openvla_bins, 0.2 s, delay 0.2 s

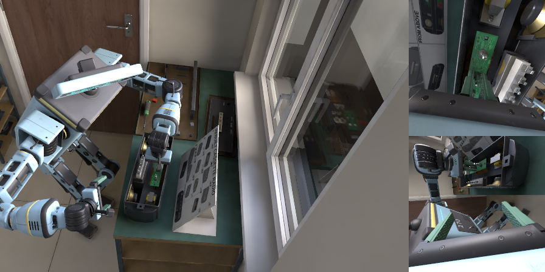R -383 218 1390, 19 -25 95, 7 97 24, 108. L -213 151 1655, -12 65 75, -99 -16 -2, 15. Base. Camera 1461, 13 -65 -75

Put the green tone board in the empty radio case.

128 128 128 128 128 128 251 128 128 128 128 128 128 57 128 128 128
